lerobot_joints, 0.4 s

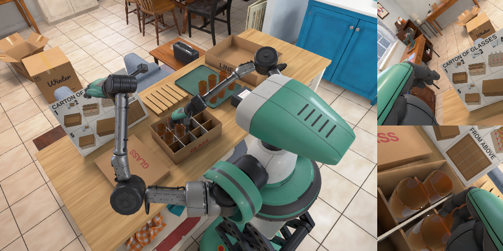R joints 121 23 -120 106 70 -46 71, 505 28 95, -1 0 -100, 91 42 -1, 38, tips 15 10 124, 16 82 126, 7 44 67, -10 41 58, -22 40 53. L joints 99 51 -37 98 55 -107 35, 526 308 455, 27 4 -96, -95 -17 -27, 96, tips 15 12 123, 21 -106 124, 4 -106 125, -13 -107 122, -28 -104 102. Torso joints 256. Base. Camera -150 498 1029, 51 -41 -75, -67 -74 -5
{"right_j1.pos": 120.5, "right_j2.pos": 23.0, "right_j3.pos": -119.9, "right_j4.pos": 105.9, "right_j5.pos": 69.5, "right_j6.pos": -46.2, "right_j7.pos": 70.7, "right_grip.pos": 40, "right_thumb_x.pos": 15.2, "right_thumb_y.pos": 9.9, "right_thumb_z.pos": 124.4, "right_index_x.pos": 15.7, "right_index_y.pos": 82.3, "right_index_z.pos": 125.5, "right_middle_x.pos": 6.6, "right_middle_y.pos": 43.6, "right_middle_z.pos": 67.1, "right_ring_x.pos": -10.0, "right_ring_y.pos": 40.5, "right_ring_z.pos": 58.1, "right_little_x.pos": -21.7, "right_little_y.pos": 39.7, "right_little_z.pos": 52.8, "left_j1.pos": 98.8, "left_j2.pos": 50.7, "left_j3.pos": -37.2, "left_j4.pos": 98.3, "left_j5.pos": 54.8, "left_j6.pos": -106.7, "left_j7.pos": 34.7, "left_grip.pos": 100, "left_thumb_x.pos": 15.0, "left_thumb_y.pos": 12.0, "left_thumb_z.pos": 123.1, "left_index_x.pos": 21.1, "left_index_y.pos": -105.7, "left_index_z.pos": 124.2, "left_middle_x.pos": 4.0, "left_middle_y.pos": -106.2, "left_middle_z.pos": 125.3, "left_ring_x.pos": -12.5, "left_ring_y.pos": -106.9, "left_ring_z.pos": 121.5, "left_little_x.pos": -28.1, "left_little_y.pos": -104.4, "left_little_z.pos": 102.2, "t1.pos": 256.3, "forward.pos": 0.0, "left.pos": 0.0, "turn_left.pos": 0.0}

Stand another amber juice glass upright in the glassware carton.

{"right_j1.pos": 126.7, "right_j2.pos": 30.6, "right_j3.pos": -118.6, "right_j4.pos": 108.0, "right_j5.pos": 79.1, "right_j6.pos": -47.7, "right_j7.pos": 59.9, "right_grip.pos": 47, "right_thumb_x.pos": 15.2, "right_thumb_y.pos": 5.9, "right_thumb_z.pos": 124.4, "right_index_x.pos": 14.7, "right_index_y.pos": 87.3, "right_index_z.pos": 125.5, "right_middle_x.pos": 6.6, "right_middle_y.pos": 43.8, "right_middle_z.pos": 73.4, "right_ring_x.pos": -10.0, "right_ring_y.pos": 40.7, "right_ring_z.pos": 64.7, "right_little_x.pos": -21.1, "right_little_y.pos": 38.9, "right_little_z.pos": 59.1, "left_j1.pos": 98.8, "left_j2.pos": 50.6, "left_j3.pos": -37.3, "left_j4.pos": 98.2, "left_j5.pos": 54.8, "left_j6.pos": -106.7, "left_j7.pos": 34.7, "left_grip.pos": 100, "left_thumb_x.pos": 15.0, "left_thumb_y.pos": 12.0, "left_thumb_z.pos": 123.1, "left_index_x.pos": 21.1, "left_index_y.pos": -105.7, "left_index_z.pos": 124.2, "left_middle_x.pos": 4.0, "left_middle_y.pos": -106.2, "left_middle_z.pos": 125.3, "left_ring_x.pos": -12.6, "left_ring_y.pos": -106.9, "left_ring_z.pos": 121.5, "left_little_x.pos": -28.1, "left_little_y.pos": -104.4, "left_little_z.pos": 102.2, "t1.pos": 256.5, "forward.pos": 0.0, "left.pos": 0.0, "turn_left.pos": 0.0}
